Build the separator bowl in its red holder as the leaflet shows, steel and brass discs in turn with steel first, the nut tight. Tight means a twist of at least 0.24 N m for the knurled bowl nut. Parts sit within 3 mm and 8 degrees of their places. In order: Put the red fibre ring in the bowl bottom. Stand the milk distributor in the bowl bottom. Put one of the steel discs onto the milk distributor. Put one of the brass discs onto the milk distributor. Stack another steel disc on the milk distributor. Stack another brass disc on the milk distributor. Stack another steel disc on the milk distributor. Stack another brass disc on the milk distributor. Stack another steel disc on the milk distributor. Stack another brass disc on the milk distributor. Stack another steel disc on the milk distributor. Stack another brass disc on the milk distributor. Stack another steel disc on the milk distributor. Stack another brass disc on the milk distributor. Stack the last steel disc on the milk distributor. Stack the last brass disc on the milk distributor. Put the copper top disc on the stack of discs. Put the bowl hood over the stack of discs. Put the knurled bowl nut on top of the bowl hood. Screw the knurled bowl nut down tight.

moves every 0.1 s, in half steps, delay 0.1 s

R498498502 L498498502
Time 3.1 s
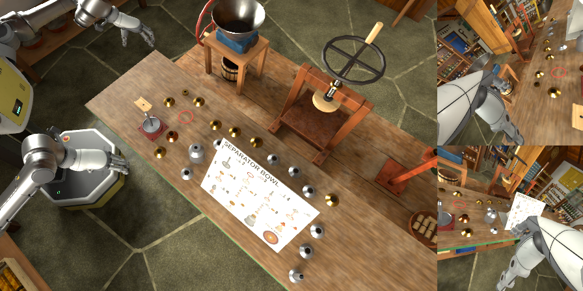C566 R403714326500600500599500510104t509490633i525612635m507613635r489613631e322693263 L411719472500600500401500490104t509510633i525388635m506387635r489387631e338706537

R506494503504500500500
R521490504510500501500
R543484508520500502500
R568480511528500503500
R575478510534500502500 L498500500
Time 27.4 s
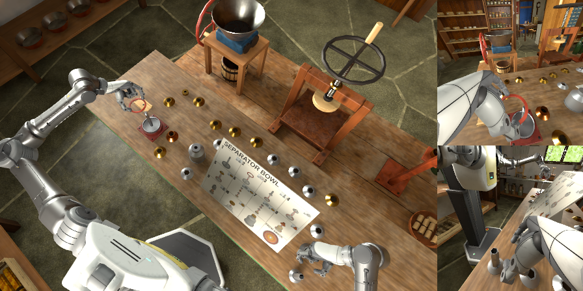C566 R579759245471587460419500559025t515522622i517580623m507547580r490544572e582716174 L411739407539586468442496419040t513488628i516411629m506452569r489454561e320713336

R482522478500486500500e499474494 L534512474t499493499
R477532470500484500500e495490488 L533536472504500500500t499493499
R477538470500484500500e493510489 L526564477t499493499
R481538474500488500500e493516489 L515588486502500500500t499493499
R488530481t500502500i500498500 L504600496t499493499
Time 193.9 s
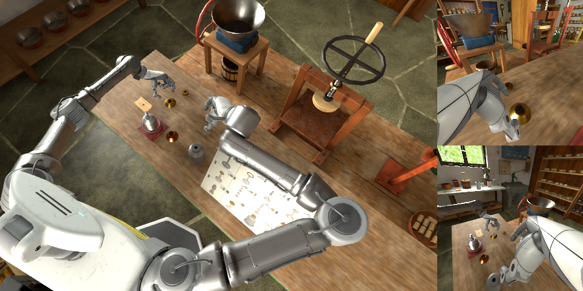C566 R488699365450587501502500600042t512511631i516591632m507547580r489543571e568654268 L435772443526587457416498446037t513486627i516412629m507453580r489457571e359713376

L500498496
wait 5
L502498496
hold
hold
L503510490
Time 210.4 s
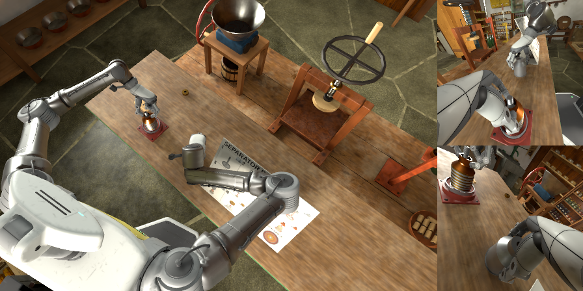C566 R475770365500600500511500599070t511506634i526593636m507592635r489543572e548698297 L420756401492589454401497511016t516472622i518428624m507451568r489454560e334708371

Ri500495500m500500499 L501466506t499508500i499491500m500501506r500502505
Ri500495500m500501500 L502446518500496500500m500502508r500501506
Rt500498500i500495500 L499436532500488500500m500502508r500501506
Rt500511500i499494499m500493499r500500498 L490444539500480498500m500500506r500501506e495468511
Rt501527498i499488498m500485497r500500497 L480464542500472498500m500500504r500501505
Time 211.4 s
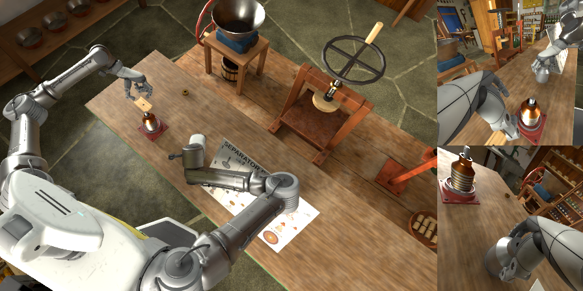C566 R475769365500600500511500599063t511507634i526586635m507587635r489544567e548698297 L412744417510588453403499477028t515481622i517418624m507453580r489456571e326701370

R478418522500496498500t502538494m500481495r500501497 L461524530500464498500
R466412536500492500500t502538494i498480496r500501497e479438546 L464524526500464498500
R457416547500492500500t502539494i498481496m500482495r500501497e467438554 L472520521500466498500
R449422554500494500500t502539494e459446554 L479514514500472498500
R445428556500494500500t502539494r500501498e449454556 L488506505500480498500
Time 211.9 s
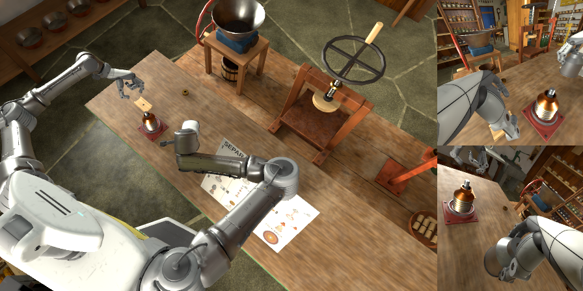C566 R468750372500600500507500600063t511506634i526585635m507586635r489545562e545685306 L403750426526587458416500447028t515481622i517418624m507453580r489456571e317702364

R442436558502494500500t502539494e445456554 L496502500500486500500
R440438563502494500500t502539494r499502499e437458555
R436442563502492500500t502539494e437462549
R434446561502492502500t502539494e431470547
R432454557502492502500t502539494e426476546
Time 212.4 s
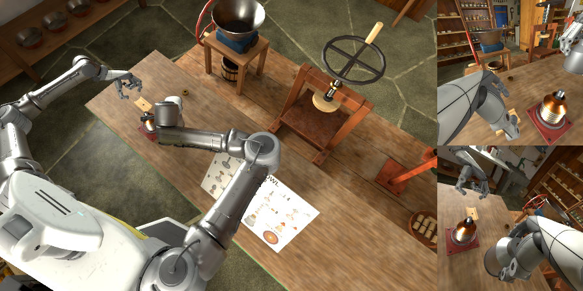C566 R451734389501600500501500600063t511506634i526585635m507586635r489547560e529673320 L402752428531587461422500438028t515481622i517418624m507453580r489456571e314702362

R427464554502492500500t502539494e422480542
R432480541502494500500t502539494 Le505500506
R446496522502496500500t502539494
R467504507t502539494
R488504499502498502500t502539494
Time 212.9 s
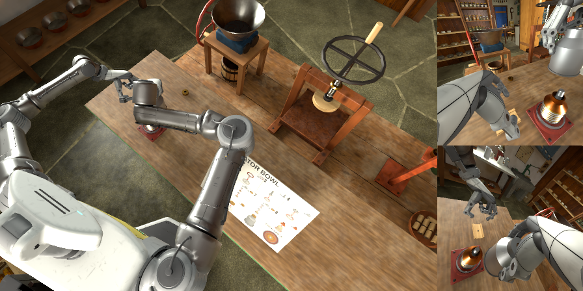C566 R433727402501600499495501600063t511506634i526585635m507586635r488547560e511668329 L401751428531587461422500438028t515481622i517418624m507453580r489456571e314701362

Rt502539494
R504496496t502539494
Rt502539494
Rt502539494
Rt502539494
Rt502539494 Lt499502502i500496504m500500504
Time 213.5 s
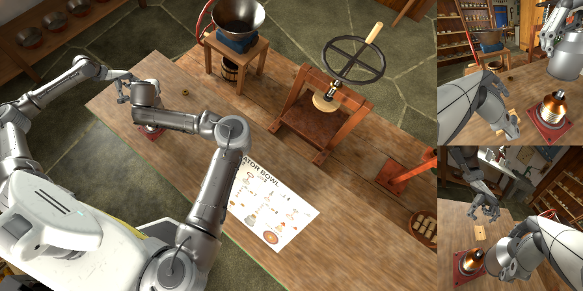C566 R431728403500600500494500600063t511506634i526585635m507586635r488547560e510669330 L402752428531587461422500438028t515481622i517418624m507453580r489456571e314702362

Rt502539494 Lt498510509i502486510m499498522
Rt502539494 Lt496521511i503476511m498476544
Rt502539494 Lt495524508i507476506m500442548
Rt502539494 Lt497519502i506488502m501440531
Rt502539494 Li505495500m502464509
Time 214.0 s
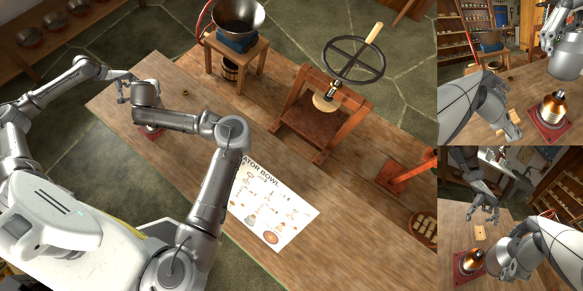C566 R432728403500600500494500600063t511506634i526585635m507586635r488547560e510669330 L402752428531587461422500438084t510504634i522390635m505415633r489456571e314702362

Rt502539494 Li503498500m501483500
Rt502539494
R498496496t502539494 Lm500495500
R481498496t502539494
R461502496t502539494
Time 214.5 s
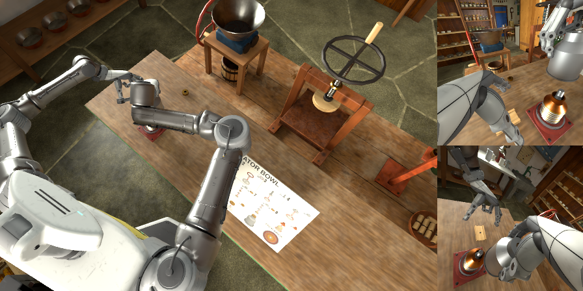C566 R431728403500600500494500600063t511506634i526585635m507586635r488547560e510669330 L402752428531587461422500438104t509510633i526388635m507387636r489456571e314702362

R447516497t502539494
R443534498500500498500t502539494
R463558496t502539494
R487576495t502539494e478550500
R502582496t502539494e486554497
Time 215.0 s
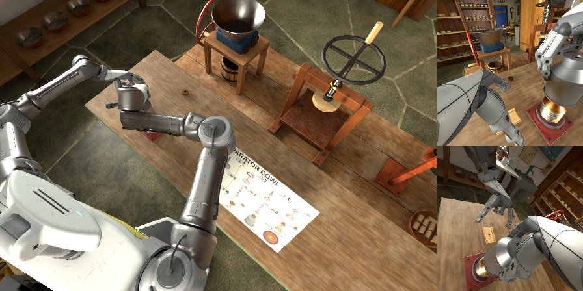C566 R419738403501600499494501600063t511506634i526585635m507586635r488547560e499675333 L401752428531587461422500438104t509510633i526387635m507387635r489456571e314702362

R504580496t502539494e487552495
R500564496t502539494e487544495
R500542498t502539494e491530495
R500524496t502539494
R502516496t502539494
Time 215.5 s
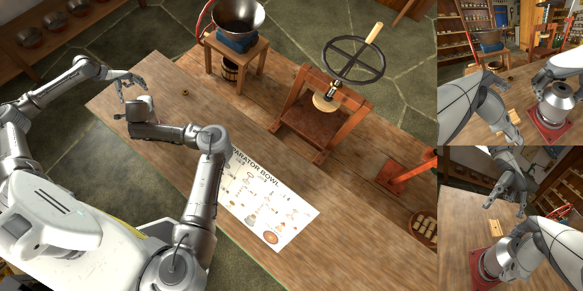C566 R419756403501600500494500600063t511506634i526585635m507586635r488547560e497687332 L402752428531587461422500438104t509510633i526387635m507387635r489456571e314701362

R502512496t502539494
R502510498t502539494
R502506498t502539494
R502502498t502539494
R502502498t502539494
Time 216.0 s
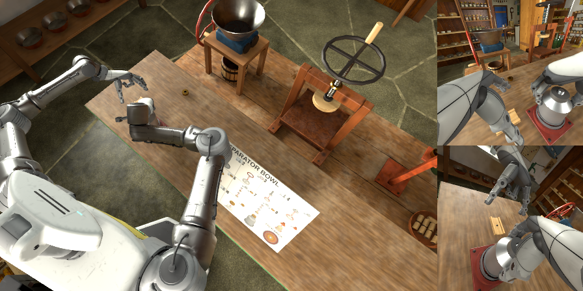C566 R419760403501600500494500600063t511506634i526585635m507586635r488547560e496690331 L402752428531587461422500438104t509510633i526387635m507387635r489456571e314701362

R502502496t502539494
R502504496t502539494
Rt502539494 L500498498
R500504498t501539494
R500506498t501539494
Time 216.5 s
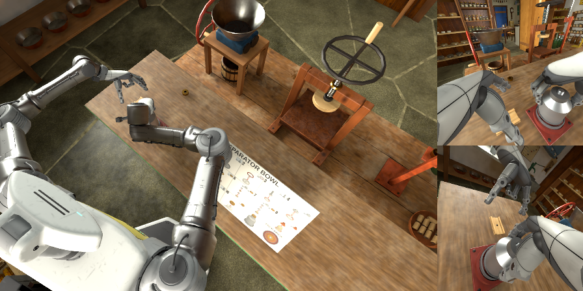C566 R419760403501600500494500600062t511506634i526584635m507585635r488547560e496690331 L402752428531587461422500438104t509510633i526387635m507387635r489456571e314701362

Rt501539494
R502508496t501539494
R502510496t501539494
R502512496t501539494
Rt501539494
Rt501539494
Rt501539494
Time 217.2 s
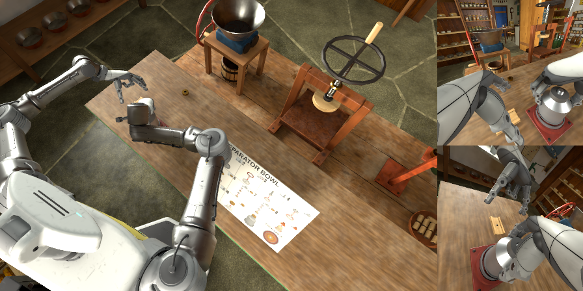C566 R419760403501600500494500600062t511506634i526584635m507585634r488547560e496690331 L402752427531587461422500438104t509510633i526387635m507387635r489456571e314702362

Rt501539494i498482497
R500510496t501539494
R500504496t501539494
R502498496500500502500t501539494
R501496494503500506500t501539494
R501494494503500508500t501539494
R501494494t501539494
R500496496502500502500t501539494
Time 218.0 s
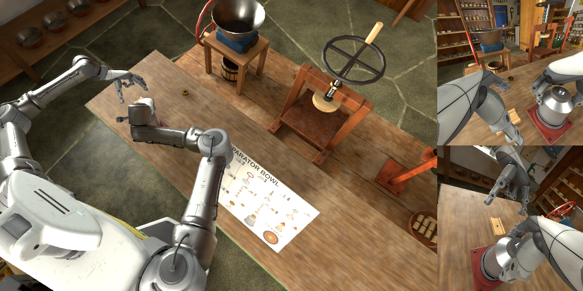C566 R419759403498600500494500600062t511506634i527584635m507585635r488547560e498691331 L402752428531587461422500438104t509510633i526387635m507387635r489456571e314702362

R500498496t501539494
R500500496t501539494
R502500496t501539494
R502500498t501539494
R502500498t501538494
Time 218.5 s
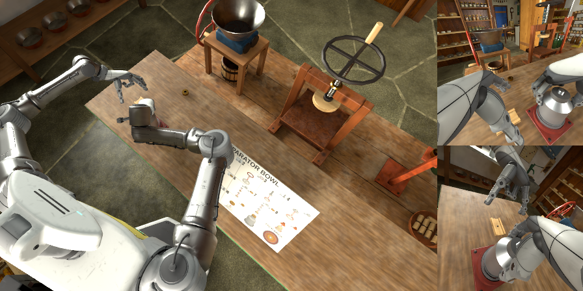C566 R419760402497600501494499600062t511506634i527584635m507585635r488547560e498692330 L401752428531587461422500438104t509510633i526387635m507387635r489456571e314701362

Rt501539494
R500498496t501539494
R500498496t501539494
R502500496t501539494
Rt501539494
R500500498t501538494
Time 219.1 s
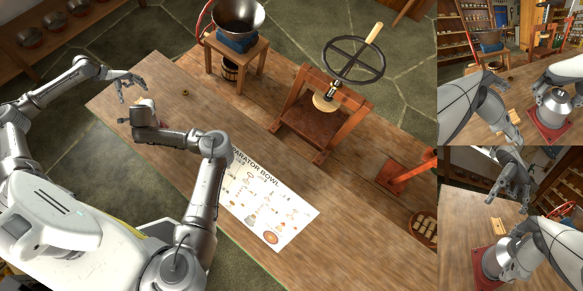C566 R419761402497600501494499600062t511506634i527584635m507585635r488547560e498693330 L402752428531587461422500438104t509510633i526387635m507387635r489456571e314701362

R500500498t501538494
Rt501539494
Rt501539494
Rt501538494
Rt501538494
R502500498t500529497i498486498m500487497
R502498496t500510500i499495499m500495499e496494502
R504496496t500499500i500501500m500501500
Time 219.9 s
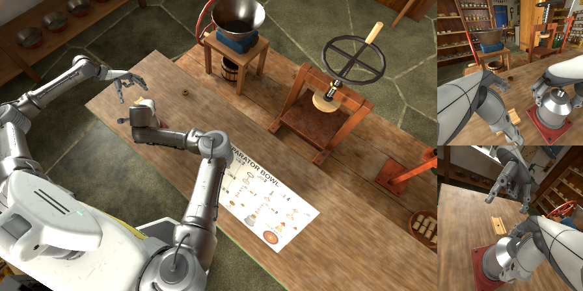C566 R419762402497600501494499600062t511506634i527584635m507585635r488547560e498693330 L402752428531587461422500438104t509510633i526387635m507387635r489456571e314701362

hold
R502496498i500501500
Rt500501500m500501500
Rt500498500i500503500m500503500
Rt499495500i500509500m500509500r500499503
R500494496t499492500i499515500m500513500r501497507
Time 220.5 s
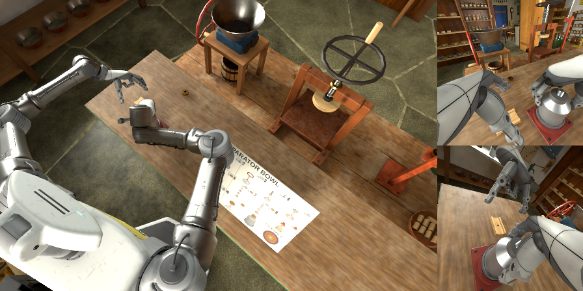C566 R419761402497600501494499600070t511502634i527588635m507589635r488547560e498692330 L402752428531587461422500438104t509510633i526387635m507387635r489456571e314701362

R500476496t499495500r501497507
R500452498t500499500i499506500r500498507 L504498498502500500500
R502426498t500502500 L516498502506504503500
R506410495t500503500r500500503e511442509 L535500510511508507500t501497501i500504501m500502500
R521404488498502504500t500503500e532442501 L563504522517510510500t501493501i500507501m500505500
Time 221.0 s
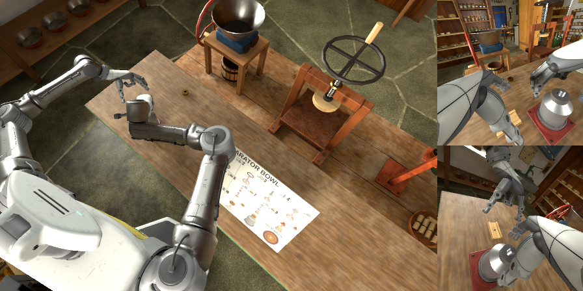C566 R419750402497600501494499600088t510498634i526602636m507601635r489543570e499687331 L404752429529588463421500439104t509510633i526388635m507387635r489456571e315702362

R538410478499502510500e555454490 L585506529521512512500t502490501i500510501m500508500
R559420468499502514500e582464475 L600508534521512512500t502489500i500510500m500510500
R572430462498502516500e589476467 L602510536519512512500t501491500i500510500m500511500
R578440458498502516500e592482458 L600510536519512510500t501491500i500509500m500511500
R580446456498502516500e593484450 L598512536521510510500t501491500i500509500m500511500
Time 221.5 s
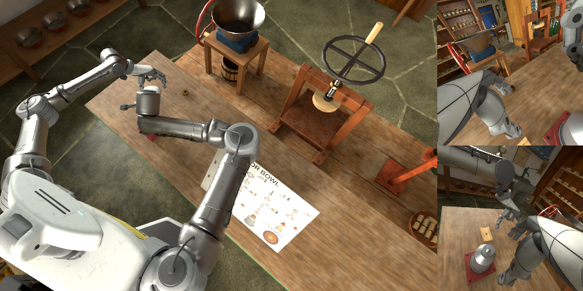C566 R432728396486599501496498600085t510500634i526602636m507601635r489544571e517675327 L427755439516596475414501449077t511495634i526403636m507401635r489456571e334705373

R582452453497502514500e591482444 L598516536521510510500t502491500i500509500m500511500
R586454453497502512500 L598518536521510512500t501491500i500509500m500511500
R586456453499502512500 L592524533523512512500t501491500i500505500m500505500
R588456455499502514500 L583528528523514512500t500498500i500505500m500505500
R588460453497502514500 L556532516519510510500t500498500i500504500m500504500
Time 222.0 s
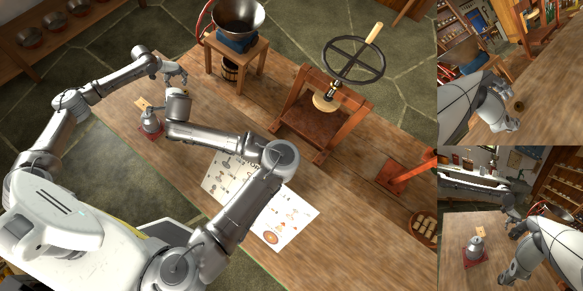C566 R454715384474596502498498600085t510500634i526602636m507601635r489544571e541670311 L452761450504600492409501459050t513482634i526416636m507416636r489456571e363705380

R588460453497502514500e574478414 L531528507515506507500t500498499i500503499m500503499
R585460451497502514500e567474409 L510516501t501486497i499508498m500506498r500500498e524504496
R584460453497502514500e561472405 Lt500498500i500501500m500501500r500500501
R584464455498502516500 L498500498502500500500t500496500i500502500m500503500r500501500
R580466458498502518500 Lt499505501i500497501m500498501r500500501
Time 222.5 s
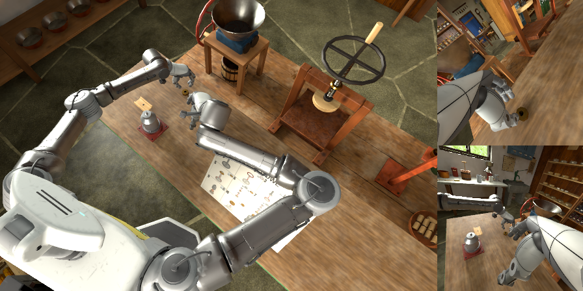C566 R477704372461592501500499600085t510500634i526602636m507601635r489544571e560665287 L458766452500600500407500463037t514475633i525422635m507421635r489456571e374706380

R563474467498504518500 Li500498500
R540484478499502514500
R517492490 Lm500499500
R504496498498500502500 L496498498
hold
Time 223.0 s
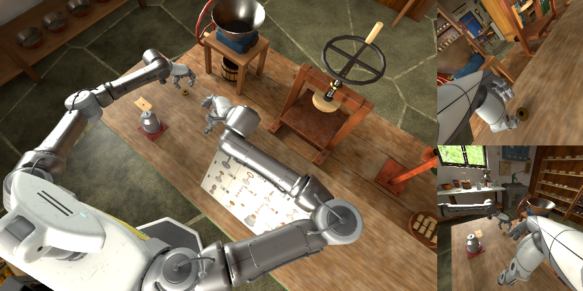C566 R488699366450587502502499600085t510500634i526602636m507601635r489544571e568662269 L458767452500600500407500463042t514478634i526420635m507420635r489456571e374707380

hold
R498500496
hold
L500506496
R498498498 L498522496
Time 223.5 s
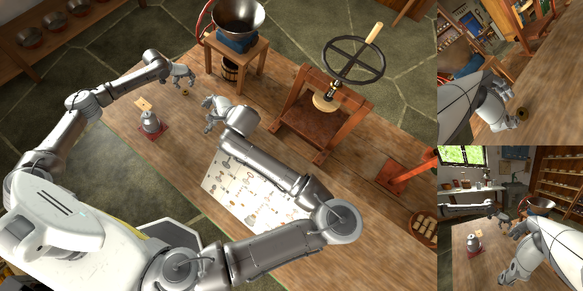C566 R488699366450587501502500600085t510500634i526602636m507601635r489544571e568662269 L458767452500600500407500463043t514479634i526420635m507420635r489456571e374707380

L498538498
L498546498
L500544496
L498536496
L498524498t500497500i500503500m500503500
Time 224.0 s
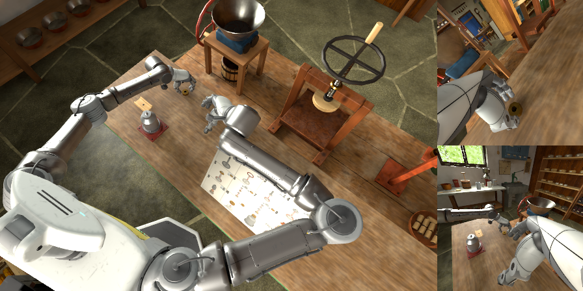C566 R488699366450587501502500600085t510500634i526602636m507601635r489544571e568662269 L458778452500600500407500463043t514479634i526420635m507420635r489456571e377710378

L498510496t501496500i500505500m500505500
L498502496t501496500
Lt501496500i500505500m500505500
Li500505500m500505500
L500496498t500502500i500505500m500505500
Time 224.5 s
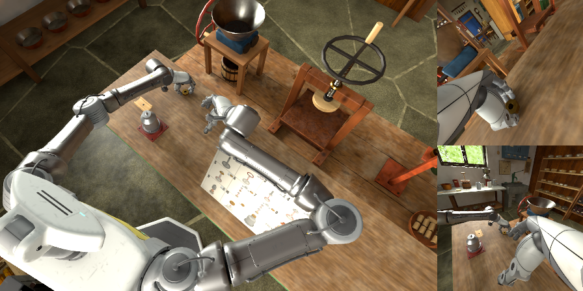C566 R488699366450587501502500600085t510500634i526602636m507601635r489544571e568662269 L457781452500600500407500463032t515474634i526426635m507426635r489456571e379712378

Li500505500m500499500
Lt501493499i500502499m500502499
Lt502478495i499508497m500509496r500500498
Lt503472492i498511496m500512495r500500497
Lt501480494i498511497m500510496r500500497
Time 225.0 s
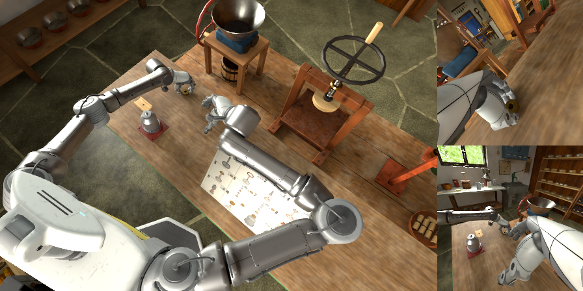C566 R488699366450587501502500600085t510500634i526602636m507601635r489544571e568662269 L458780452500600500407500463027t515472634i526429635m507428635r489456570e379712378

Lt502477493i498512496m499512495r500500497
Lt501478493r500500497
Lt501477493r500500497
L497484494t501477493m500512496r500499497
L493462493500498500500t501477493r500499497
